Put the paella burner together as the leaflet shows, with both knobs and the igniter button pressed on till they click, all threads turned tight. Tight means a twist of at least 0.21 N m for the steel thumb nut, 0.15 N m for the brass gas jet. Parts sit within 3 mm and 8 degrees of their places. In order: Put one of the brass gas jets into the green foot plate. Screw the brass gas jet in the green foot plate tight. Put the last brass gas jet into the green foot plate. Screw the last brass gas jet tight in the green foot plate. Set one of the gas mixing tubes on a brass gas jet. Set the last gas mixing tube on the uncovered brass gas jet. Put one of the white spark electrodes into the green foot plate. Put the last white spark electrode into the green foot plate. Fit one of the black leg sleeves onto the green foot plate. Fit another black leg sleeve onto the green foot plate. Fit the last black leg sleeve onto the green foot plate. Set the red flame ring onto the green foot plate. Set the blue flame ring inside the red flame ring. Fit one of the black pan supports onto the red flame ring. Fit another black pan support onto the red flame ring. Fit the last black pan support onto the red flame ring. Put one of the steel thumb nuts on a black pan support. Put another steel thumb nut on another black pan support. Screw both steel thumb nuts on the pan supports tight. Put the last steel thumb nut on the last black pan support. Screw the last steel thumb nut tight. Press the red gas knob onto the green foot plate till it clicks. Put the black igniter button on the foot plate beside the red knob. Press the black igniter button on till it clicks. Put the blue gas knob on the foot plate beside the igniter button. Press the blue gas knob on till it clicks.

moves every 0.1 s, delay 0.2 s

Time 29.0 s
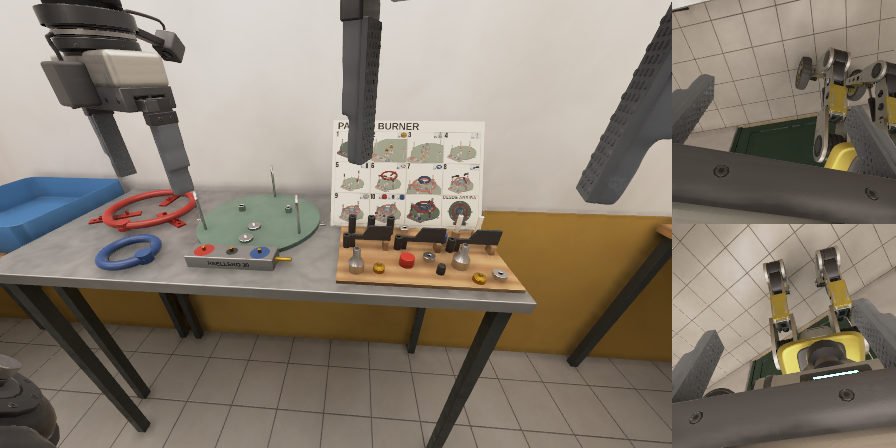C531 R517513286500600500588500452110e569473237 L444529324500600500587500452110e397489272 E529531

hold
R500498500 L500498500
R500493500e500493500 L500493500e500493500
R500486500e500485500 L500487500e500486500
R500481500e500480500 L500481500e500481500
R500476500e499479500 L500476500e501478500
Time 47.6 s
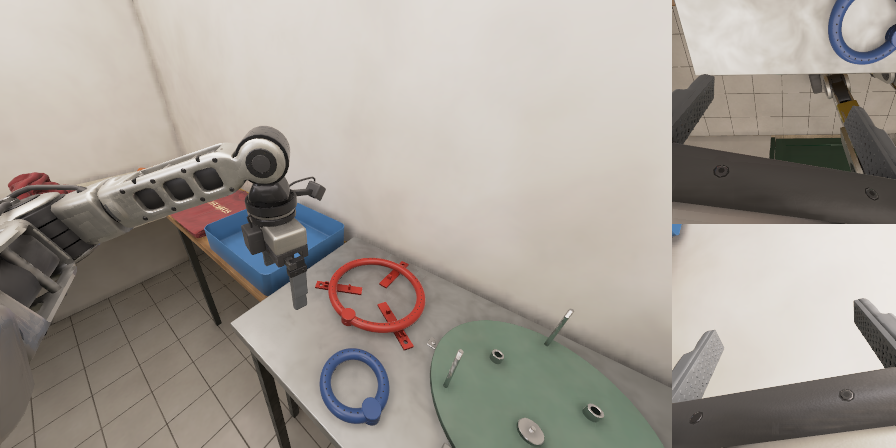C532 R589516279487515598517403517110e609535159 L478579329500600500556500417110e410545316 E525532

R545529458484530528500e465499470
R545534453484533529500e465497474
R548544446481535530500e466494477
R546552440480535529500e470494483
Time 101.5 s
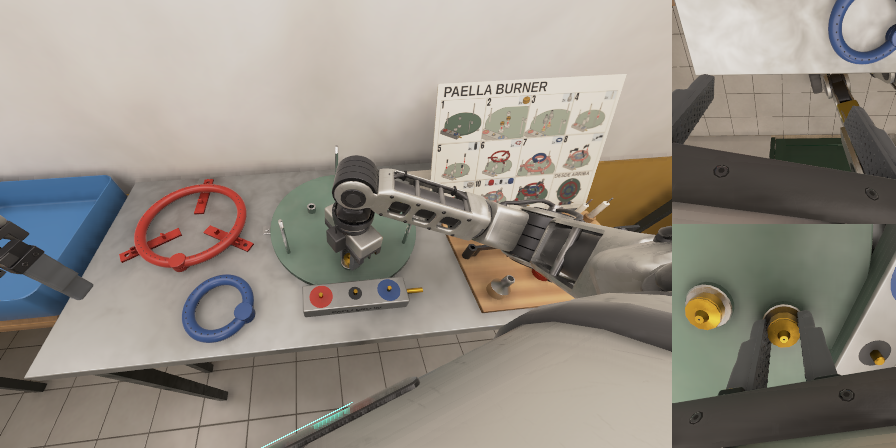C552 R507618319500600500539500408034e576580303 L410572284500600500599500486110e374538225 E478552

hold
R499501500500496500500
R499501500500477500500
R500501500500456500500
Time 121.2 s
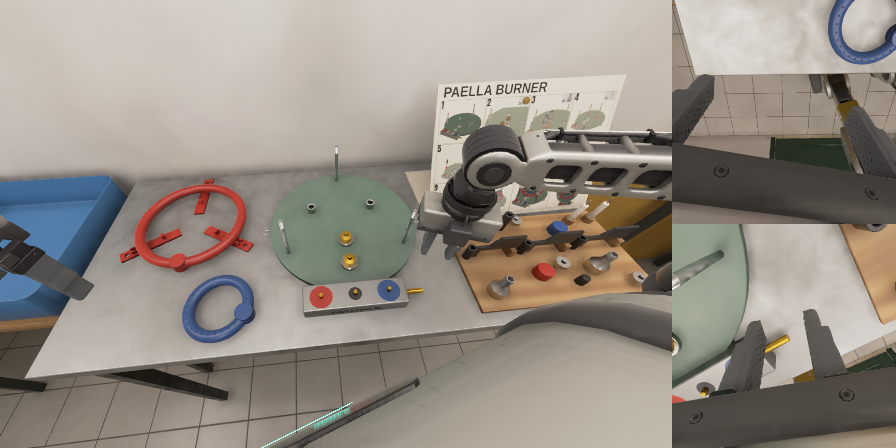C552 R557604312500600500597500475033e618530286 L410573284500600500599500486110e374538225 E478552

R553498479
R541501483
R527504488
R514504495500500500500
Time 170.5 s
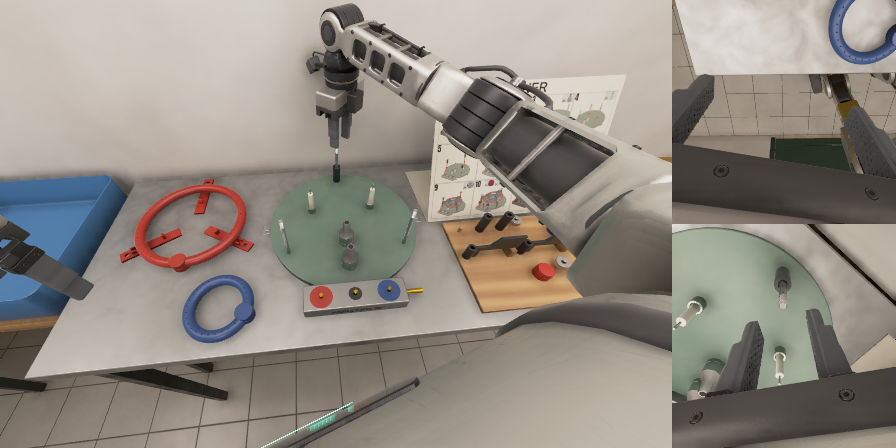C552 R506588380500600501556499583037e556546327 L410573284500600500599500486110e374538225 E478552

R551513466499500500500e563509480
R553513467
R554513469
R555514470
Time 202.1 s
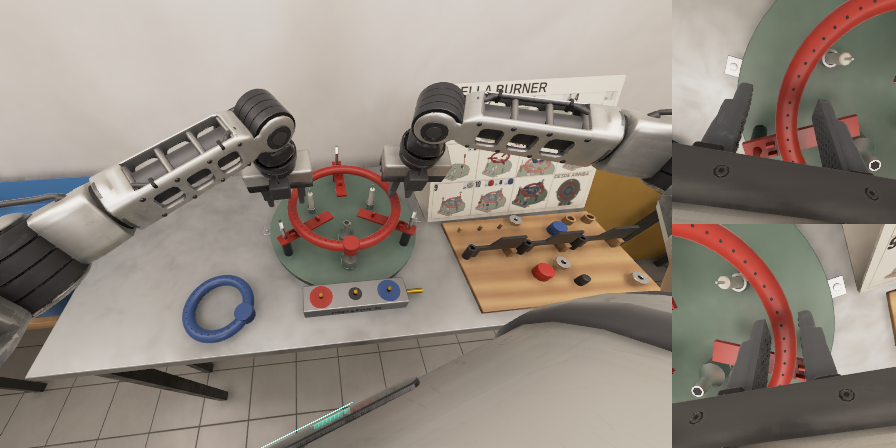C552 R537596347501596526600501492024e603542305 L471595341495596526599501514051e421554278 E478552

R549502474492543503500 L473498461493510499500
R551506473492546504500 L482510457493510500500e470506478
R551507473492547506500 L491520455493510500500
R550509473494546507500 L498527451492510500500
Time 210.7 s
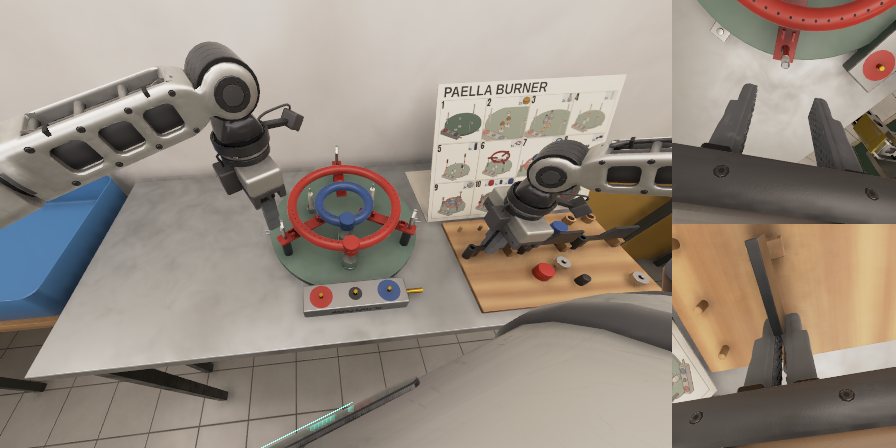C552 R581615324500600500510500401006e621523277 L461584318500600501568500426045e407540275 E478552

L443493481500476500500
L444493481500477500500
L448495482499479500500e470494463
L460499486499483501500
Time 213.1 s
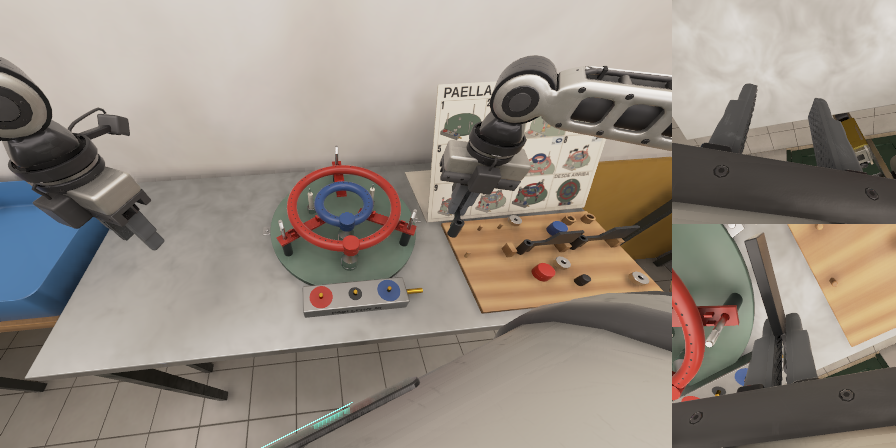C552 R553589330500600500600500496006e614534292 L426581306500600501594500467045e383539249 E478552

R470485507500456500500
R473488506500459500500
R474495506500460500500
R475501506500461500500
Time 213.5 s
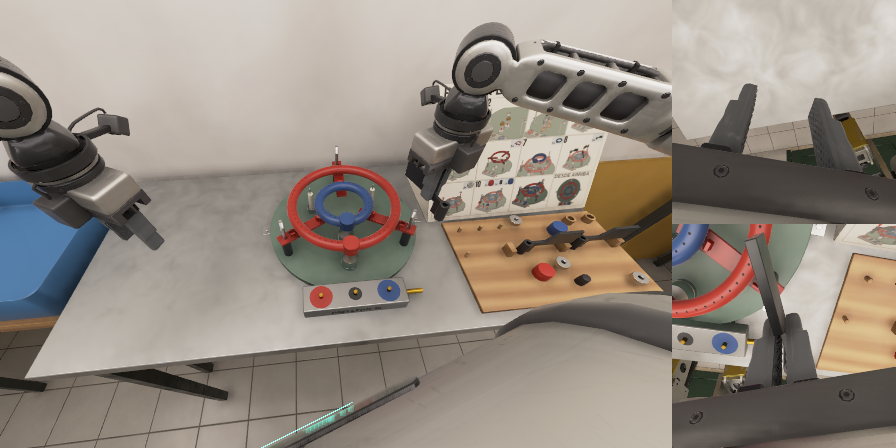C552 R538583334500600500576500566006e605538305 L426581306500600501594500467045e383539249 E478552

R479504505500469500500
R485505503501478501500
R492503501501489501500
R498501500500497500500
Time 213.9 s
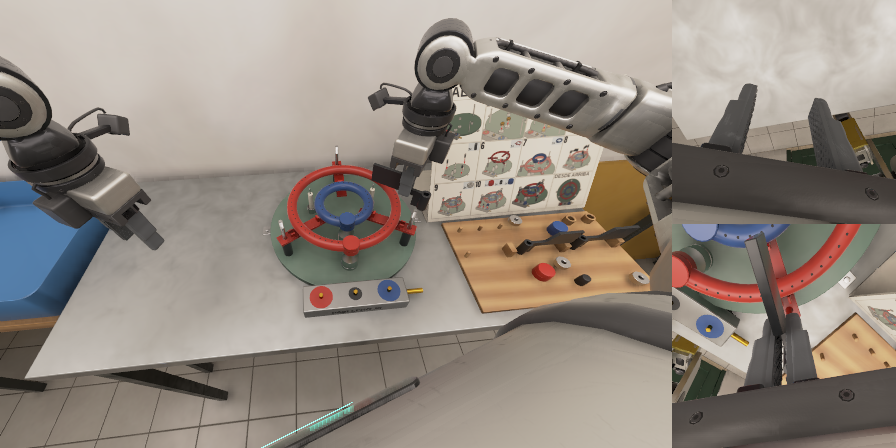C552 R531584335500600500544500590006e597542311 L426581306500600501594500467045e383539249 E478552

hold
hold
hold
R501501500
R501502500
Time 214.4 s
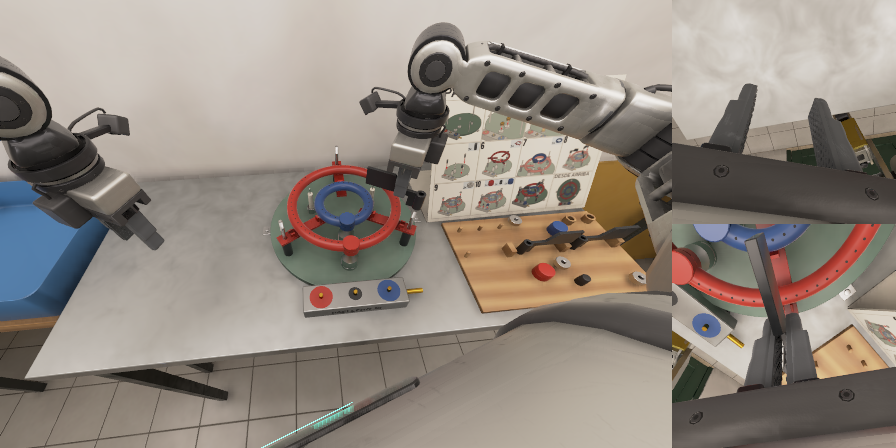C552 R530585336500600500542500591006e597542311 L426581306500600501594500467045e383539249 E478552

R500503500
R500503500
R500503500
R500503500
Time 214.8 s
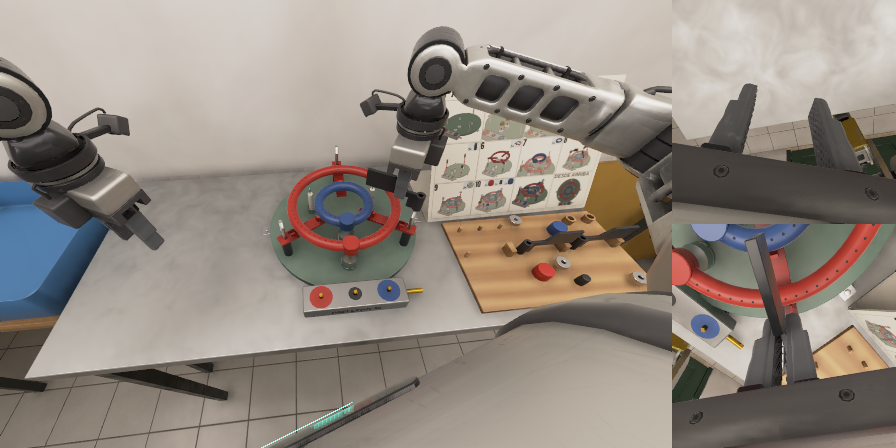C552 R530586336500600500542500591006e597542311 L426581306500600501594500467045e383539249 E478552

R500503500
R500503500
R500504500
R500504500
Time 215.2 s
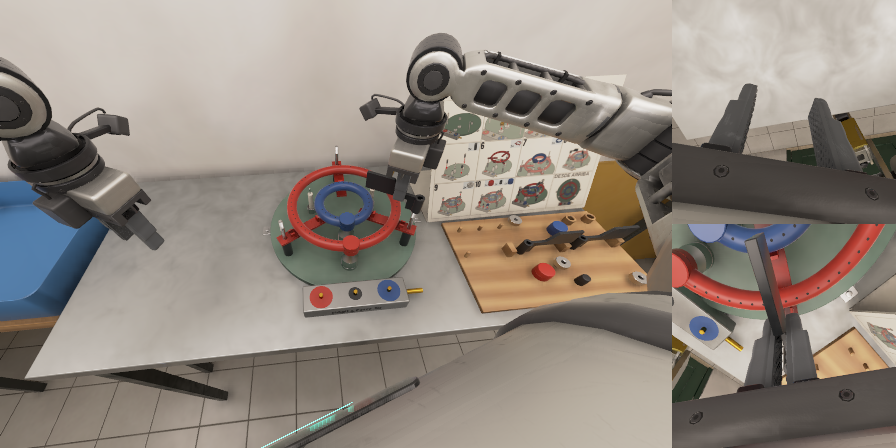C552 R530588336500600500542500591006e597543311 L426581306500600501594500467045e383539249 E478552

hold
hold
hold
R500510500499499500500
R500520500
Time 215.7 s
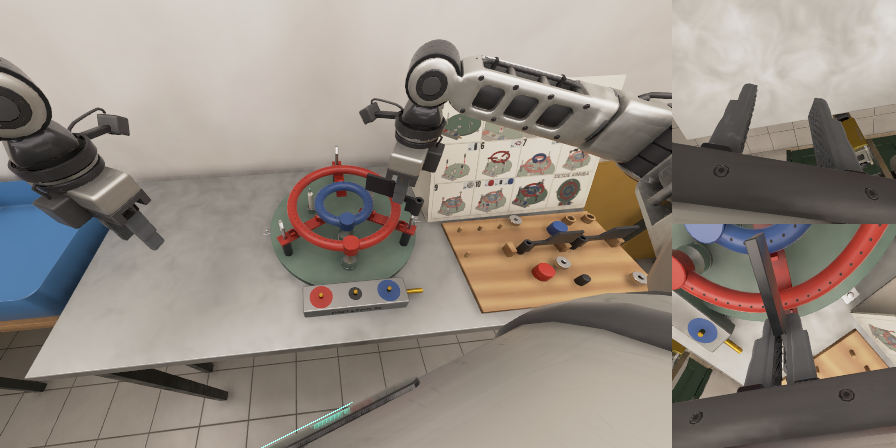C552 R530589336500600500542500591006e597543311 L426581306500600501594500467045e383539249 E478552

R500525500
R500523500
R500516500
R500508500
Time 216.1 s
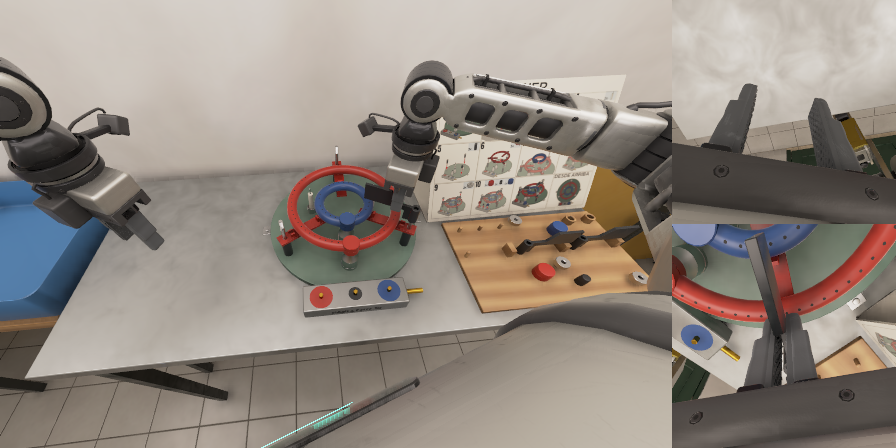C552 R530598336500600499541501591006e597546310 L426581306500600501594500467045e383539249 E478552

R500503500
hold
hold
R500501500500500500511
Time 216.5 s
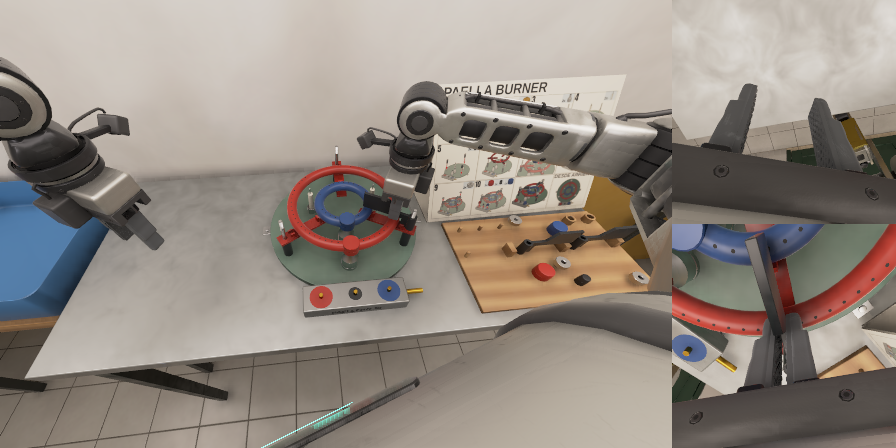C552 R530601336500600499541501591006e597547310 L426581306500600501594500467045e383539249 E478552

hold
hold
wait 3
R501490500
R501480500
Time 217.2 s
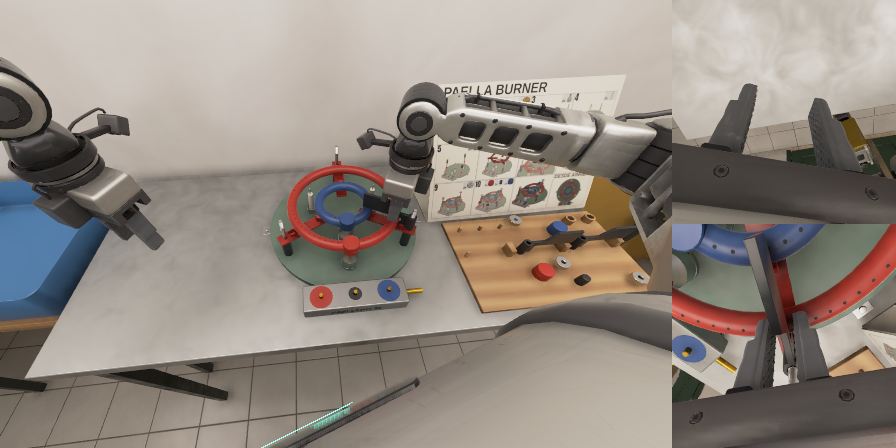C552 R530601336500600499541501591017e597547310 L426581306500600501594500467045e383539249 E478552

R500472500
R502468500500500500507e500487503
R514474498500497500500e509485495
R528483497500495500500e520486484
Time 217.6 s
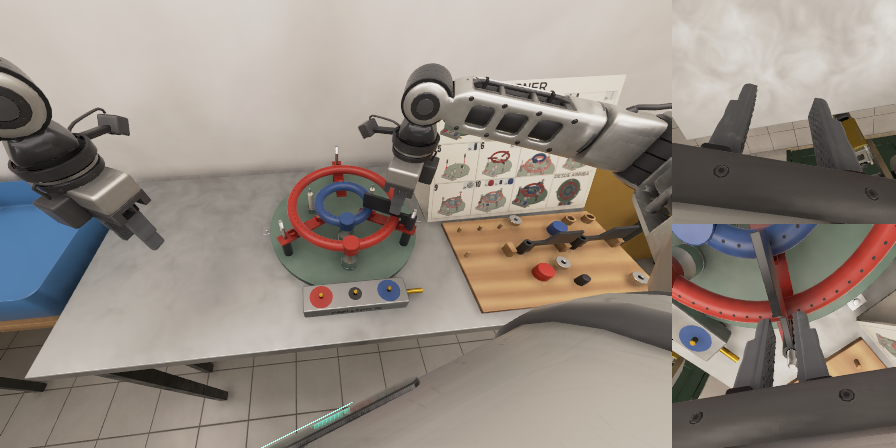C552 R530592336500600499541501591017e598543311 L426581306500600501594500467045e383539249 E478552

R544494496500492500500e532484470
R555504494500490500500e538480458
R560509493500489500500
R561511494500489500500
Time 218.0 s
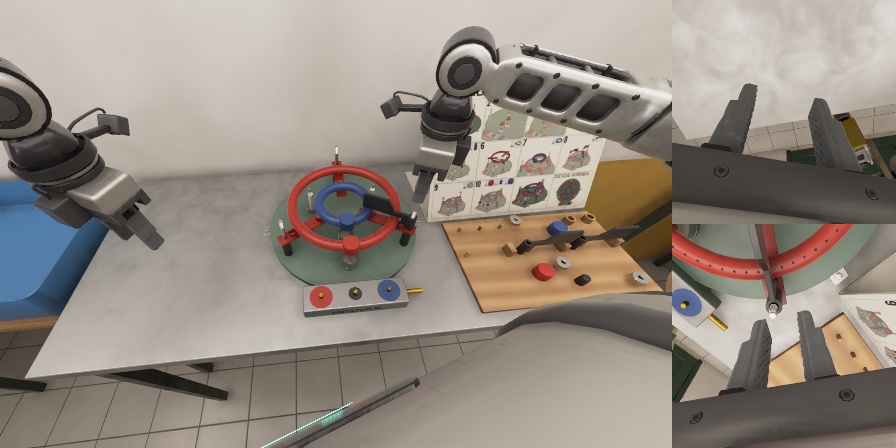C552 R549586334500600499530500595024e611536298 L426581306500600501594500467045e383539249 E478552

R560512494500489500500
R560512494500488500500
R561511494500488500500
R561511494500489500500e507481465
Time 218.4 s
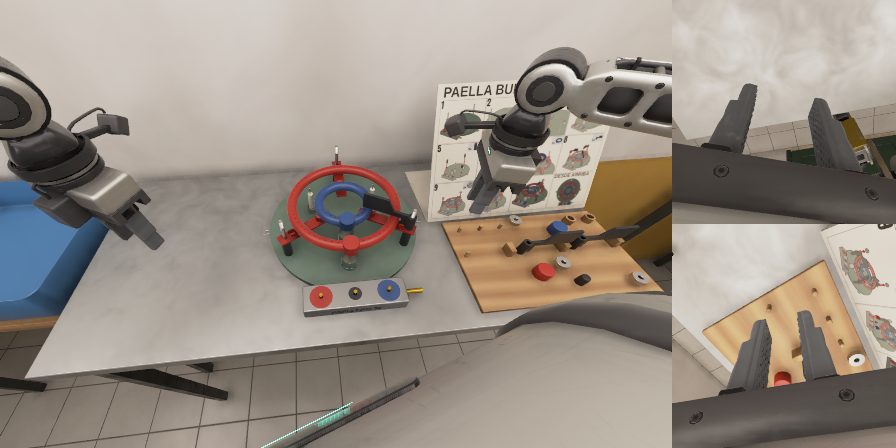C552 R575591331500600500513500599024e621524277 L426581306500600501594500467045e383539249 E478552

R560512494500489500500
R558514494500489500500
R548519495500491499500
R535523497500493499500
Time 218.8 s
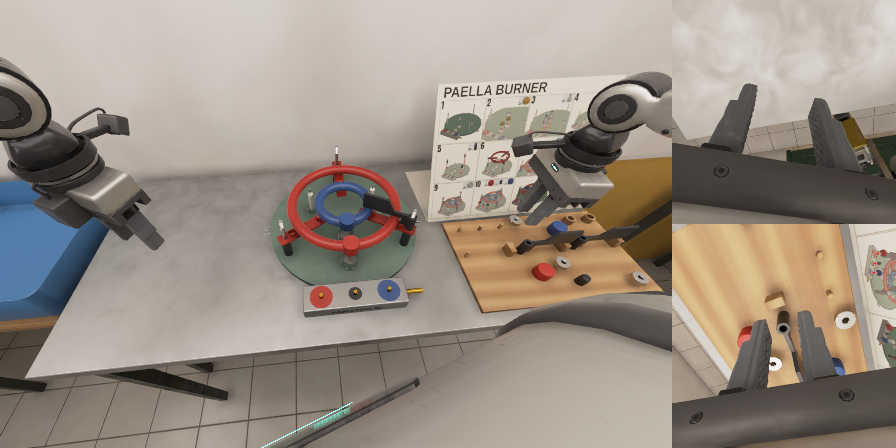C552 R602597328499600499497501600024e623516264 L426581306500600501594500467045e383539249 E478552

R518525498 L500500500
R505523499
R500513500
R499504500
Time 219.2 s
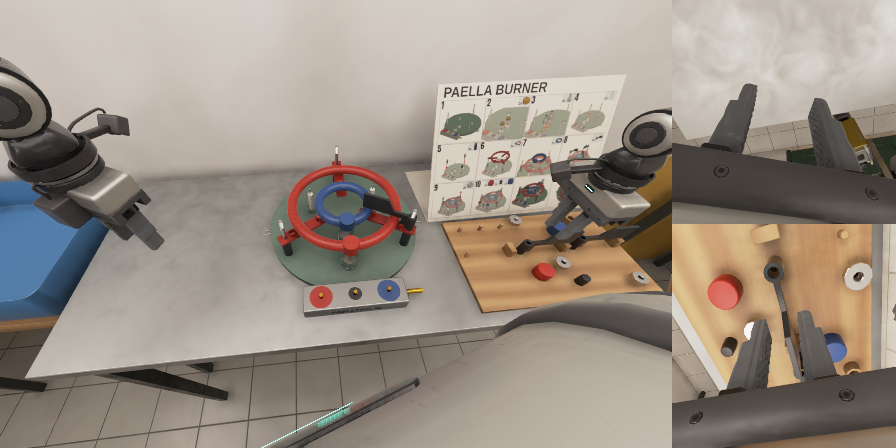C552 R611606327500600499491501600024e623517266 L426581306500600501594500467045e383539249 E478552

hold
R500500500500499500500
hold
hold
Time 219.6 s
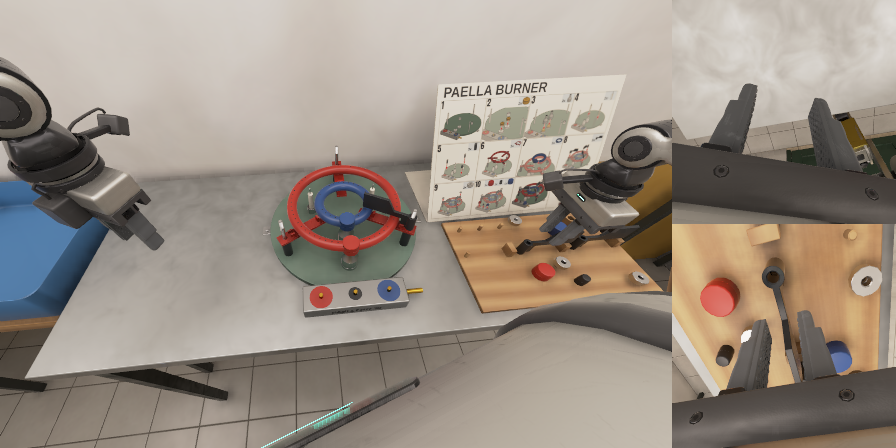C552 R611608327500600499490501600024e623517266 L426581306500600501594500467045e383539249 E478552

R500510500
R500518500
R500517500
R500510501501500500500
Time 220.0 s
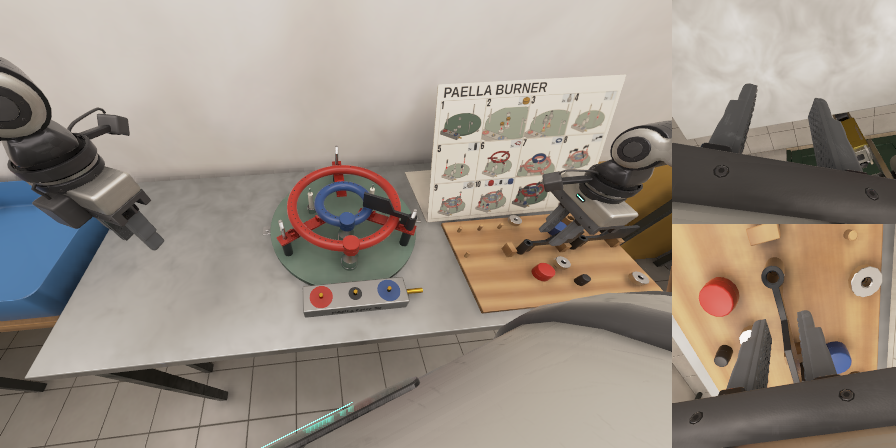C552 R611612327500600499490501600024e623518268 L426581306500600501594500467045e383539249 E478552

R500504500
R500501500
hold
R500500500500500500476
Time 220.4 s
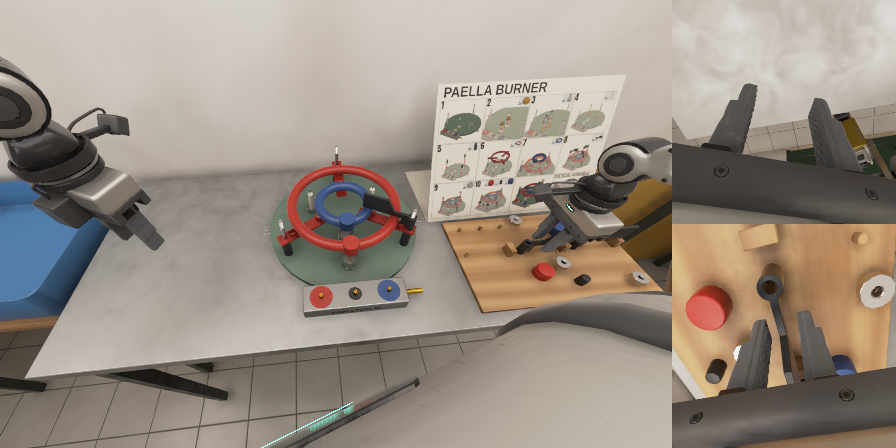C552 R611615327500600500490500600024e623519269 L426581306500600501594500467045e383539249 E478552

hold
hold
hold
hold
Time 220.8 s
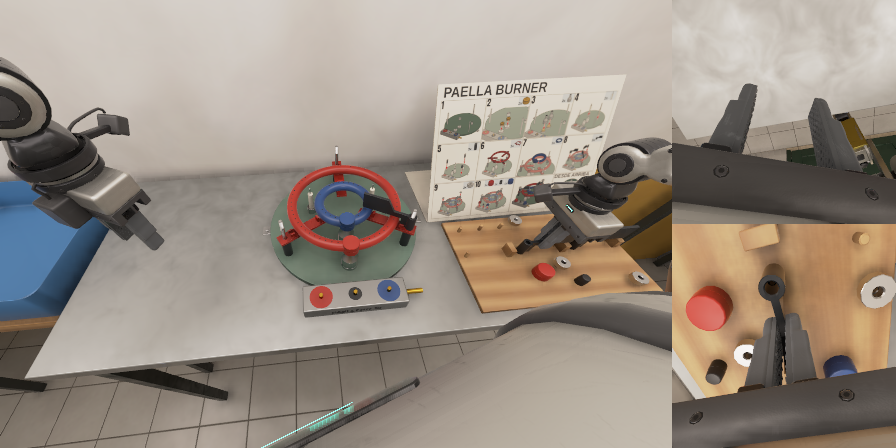C552 R611615327500600500490500600006e623519269 L426581306500600501594500467045e383539249 E478552

hold
R500492500
R500483500
R499476501
R495474502500501500500
R484475508500507500500
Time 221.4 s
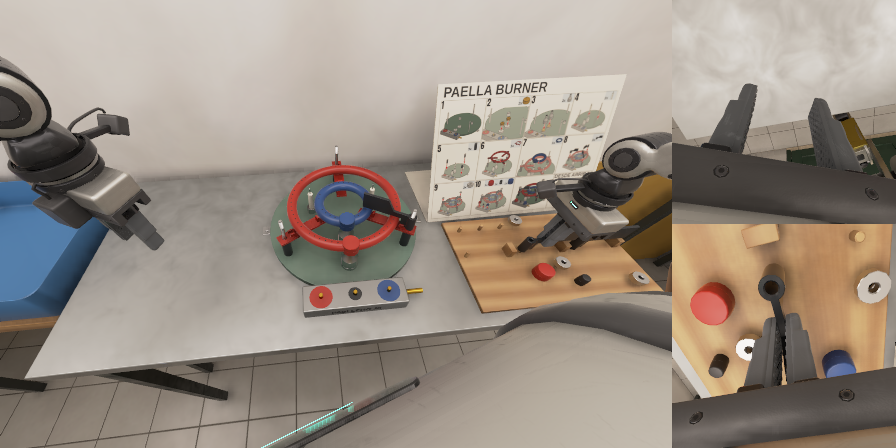C552 R611611327500600500490500600006e623517266 L426581306500600501594500467045e383539249 E478552

R470478513500512500500
R457483519499517500500
R449487523500521500500
R445489524500523500500
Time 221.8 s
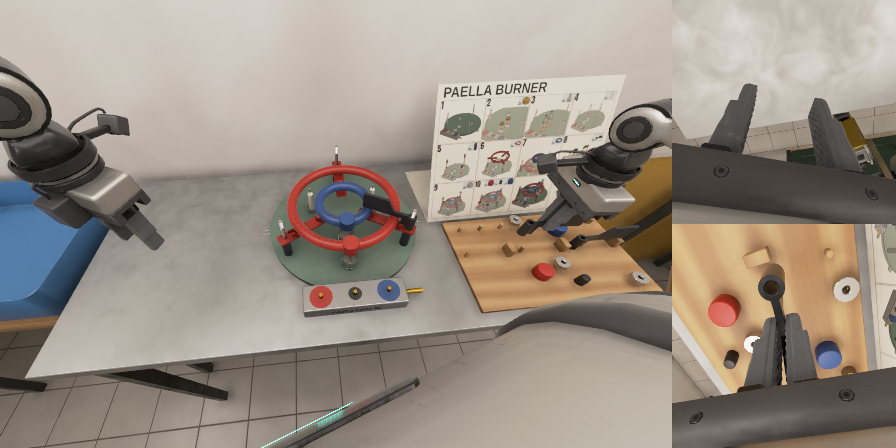C552 R602600331500600500503500600006e623519270 L426581306500600501594500467045e383539249 E478552

R444489524500523500500
R444490524500523500500
R445490524500523500500
R445490524500523501500e473523544
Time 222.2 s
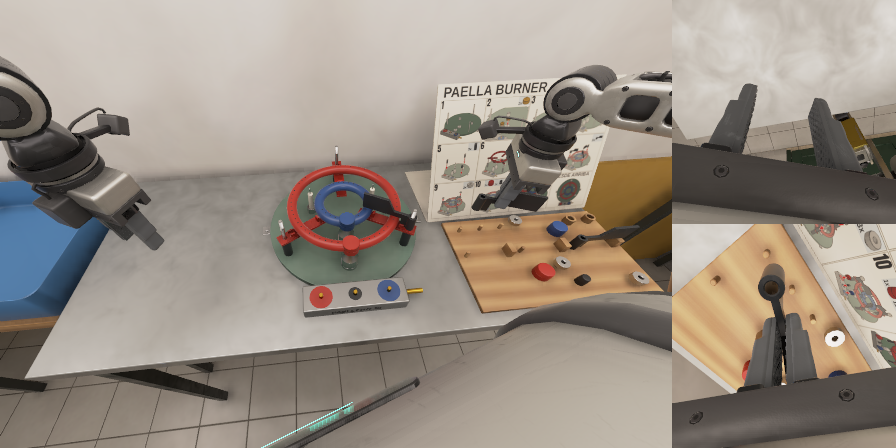C552 R575595343501600500540500591006e618530287 L426581306500600501594500467045e383539249 E478552

R445489524500523501500
R445489525500523500500
R444490524500523500500
R444490524501523500500
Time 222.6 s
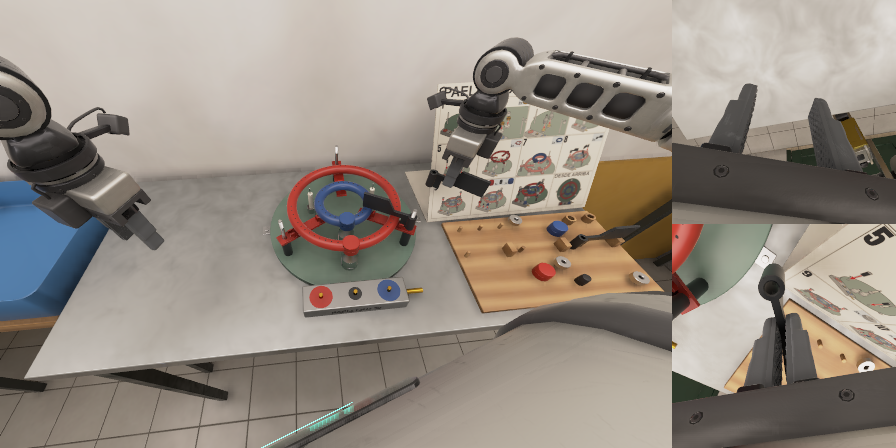C552 R553591353500600499566501575006e603539306 L426581306500600501594500467045e383539249 E478552

R445489524501523500500
R445489524500523500500
R445490524500522500500
R446492523500522500500
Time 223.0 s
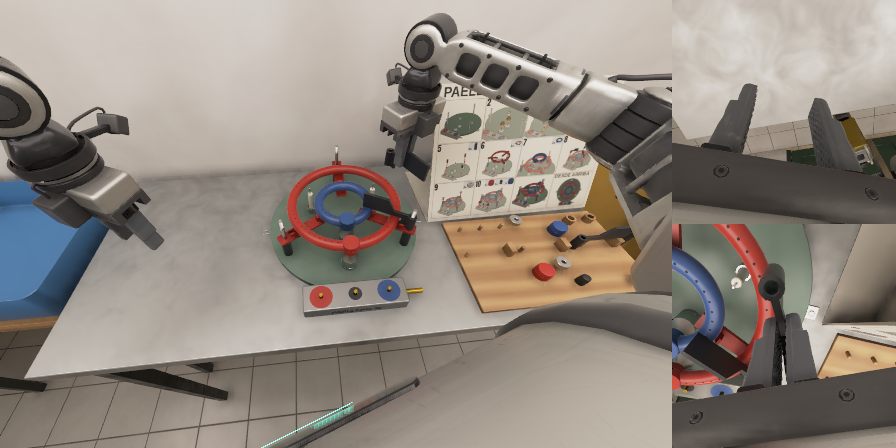C552 R526586365500600499590500543006e581543321 L426581306500600501594500467045e383539249 E478552

R449493522501521500500
R460498517501516500500
R474503511501510500500
R488504506501505501500
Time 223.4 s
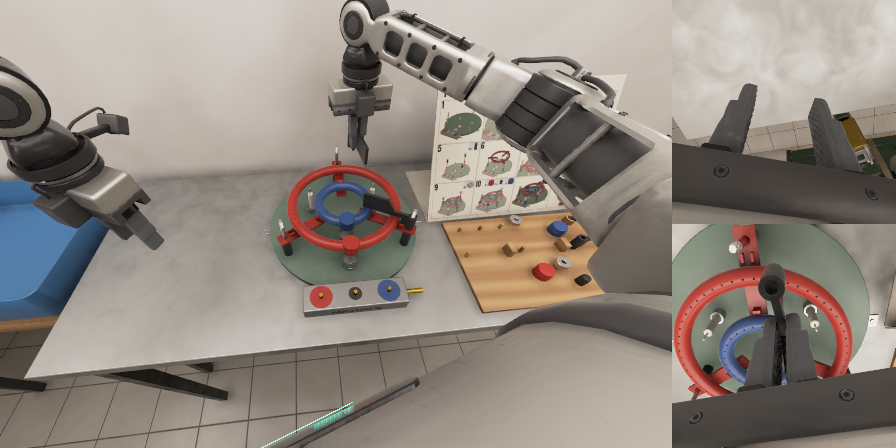C552 R506583373500600499599500517006e558541328 L426581306500600501594500467045e383539249 E478552

hold
hold
hold
hold
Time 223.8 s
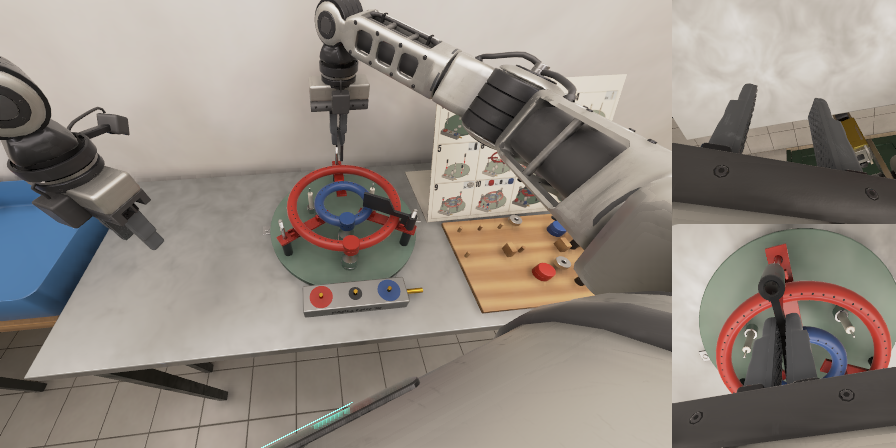C552 R501584376500600500599500510006e554541328 L426581306500600501594500467045e383539249 E478552

R501501500
R501502500e501496501
R501503500e502498500
R501502500500501500500
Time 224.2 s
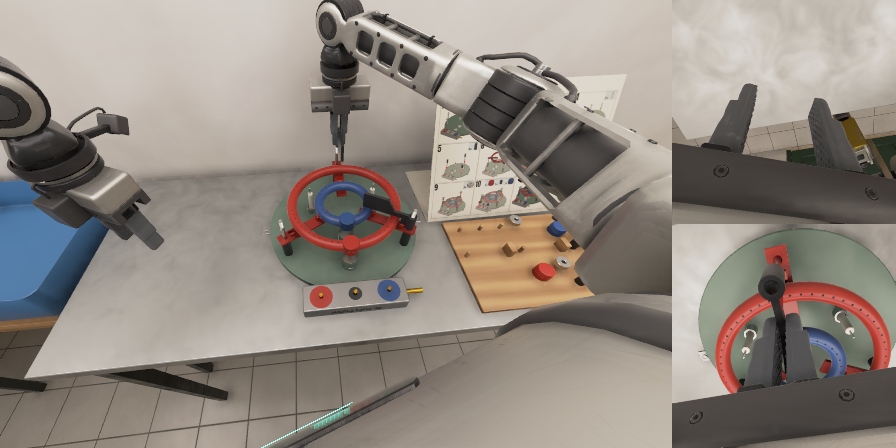C552 R502585375500600500599500511006e555541328 L426581306500600501594500467045e383539249 E478552

R500503499
R500503500
R500504500
R500504500
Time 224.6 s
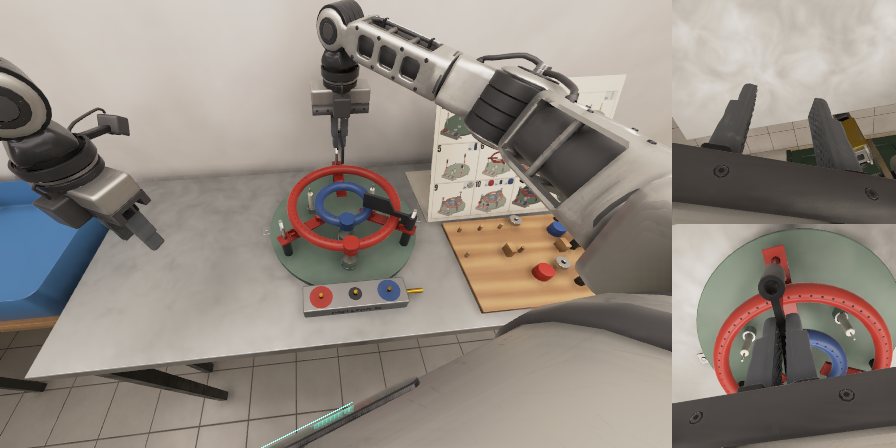C552 R502587376500600500600500510006e555541328 L426581306500600501594500467045e383539249 E478552

R500504500
R501505500
hold
hold
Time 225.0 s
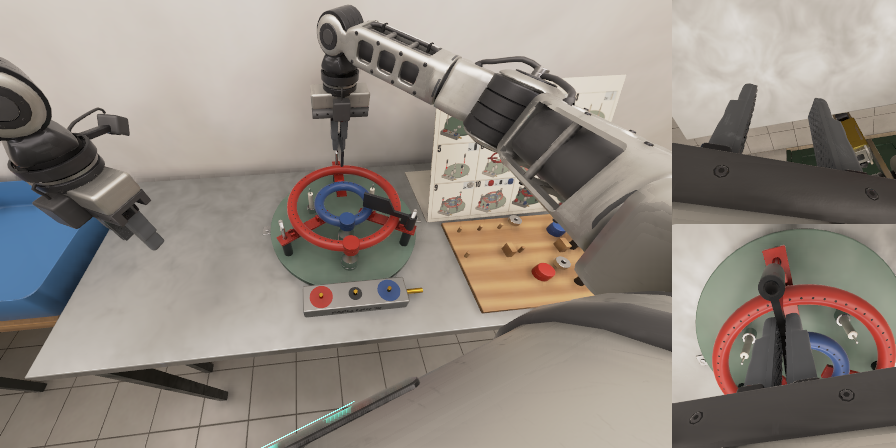C552 R502589375500600500600500510006e555542328 L426581306500600501594500467045e383539249 E478552

hold
R500510500
R500520500500500499500
R501525500
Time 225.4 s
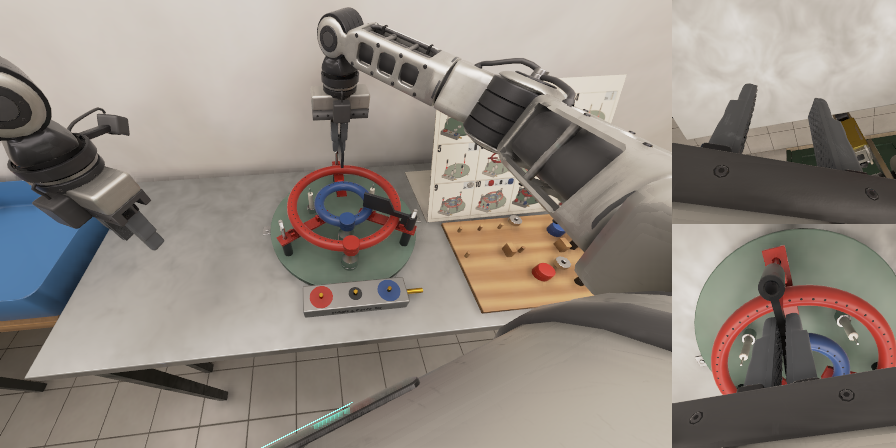C552 R502590376500600500600501510006e555543328 L426581306500600501594500467045e383539249 E478552

R501523500
R501516501
R501509500
hold
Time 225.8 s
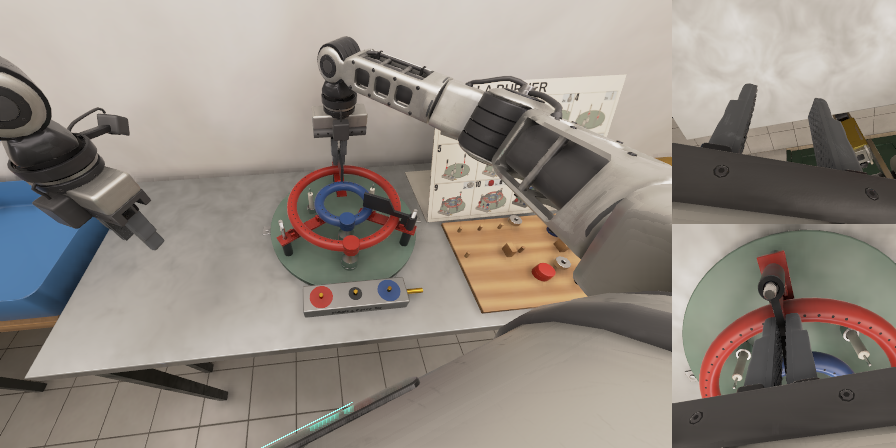C552 R502600375500600500599500510006e555547327 L426581306500600501594500467045e383539249 E478552

hold
hold
R501500501500501500511
hold
R500500500500500500500
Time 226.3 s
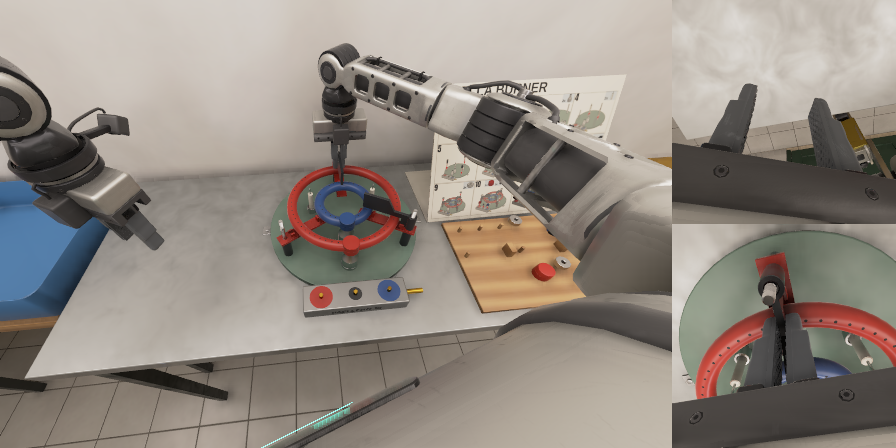C552 R502601375500600500600500510014e555548327 L426581306500600501594500467045e383539249 E478552

hold
hold
hold
hold
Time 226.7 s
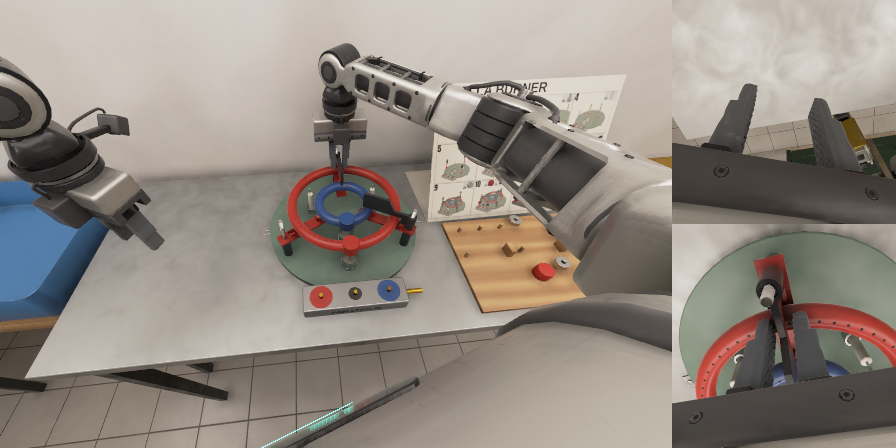C552 R502601376500600500600500510017e555548327 L426581306500600501594500467045e383539249 E478552

R500491500
R500481500
R500472500
R503469499500499500507
R513472496500496500500
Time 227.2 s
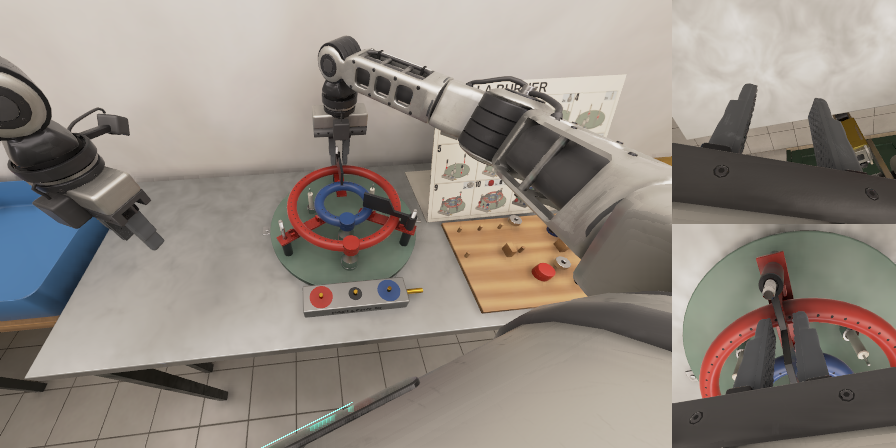C552 R502595375500600500600500510017e555545327 L426581306500600501594500467045e383539249 E478552

R526479491500492500500e528491499
R541489487500487500500e544495493
R552498484499483500500
R556503482499482500500
